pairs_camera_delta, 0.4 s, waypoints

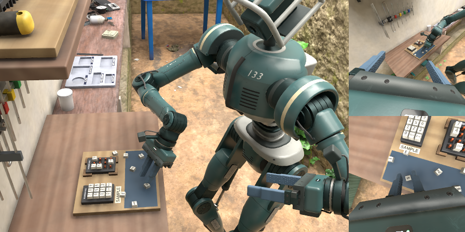R -92 197 1129, -45 85 26, -58 -50 64, 25. L 187 143 726, -84 -5 53, 54 -6 84, 110. Base. Camera 900, 3 -80 -60

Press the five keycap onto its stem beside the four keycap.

R: position x=+0 y=+8 z=+3 rotation rx=-0.1 ry=-0.1 rz=-0.2 | L: position x=+0 y=+0 z=+0 | base forward=+0 left=+0 turn_left=+0.0
